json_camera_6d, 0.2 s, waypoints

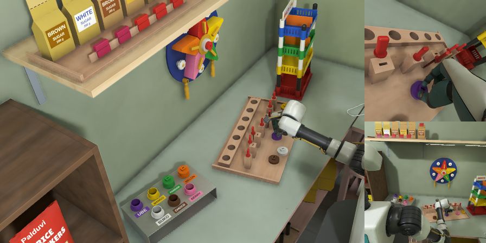R 409 48 1763, 10 76 65, -23 -61 76, 1, tips 15 35 124, 16 58 125, 6 44 68, -10 40 60, -21 39 54. Base. Camera 1250, -10 -76 -65
{"arm": {"position": [0.409, 0.048, 1.763], "rotation": [-0.967, 0.228, -0.110, -0.230, -0.614, 0.755], "gripper": 0.001, "thumb": [0.015, 0.035, 0.124], "index": [0.016, 0.058, 0.125], "middle": [0.006, 0.044, 0.068], "ring": [-0.010, 0.040, 0.060], "little": [-0.021, 0.039, 0.054]}, "base": [0.000, 0.000, 0.000]}

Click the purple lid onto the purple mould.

{"arm": {"position": [0.406, 0.030, 1.749], "rotation": [-0.967, 0.228, -0.110, -0.230, -0.614, 0.755], "gripper": 0.000, "thumb": [0.016, 0.047, 0.120], "index": [0.018, 0.046, 0.121], "middle": [0.006, 0.044, 0.065], "ring": [-0.010, 0.041, 0.057], "little": [-0.021, 0.039, 0.052]}, "base": [0.000, 0.000, 0.000]}
